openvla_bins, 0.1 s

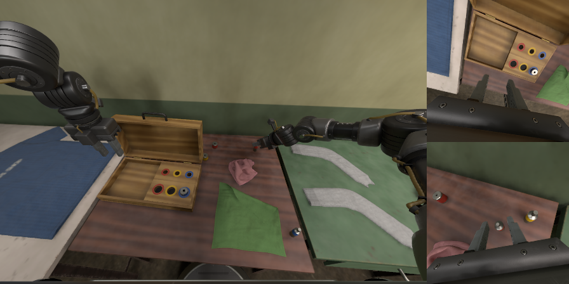R 248 5 793, -32 16 93, 87 -35 36, 40. L -330 33 463, 0 71 71, 100 0 0, 40. Base. Head 0 45. Camera 633, 0 -71 -71

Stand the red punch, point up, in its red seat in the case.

128 131 131 128 128 128 93 128 128 128 128 128 128 92 128 128 128 128 128
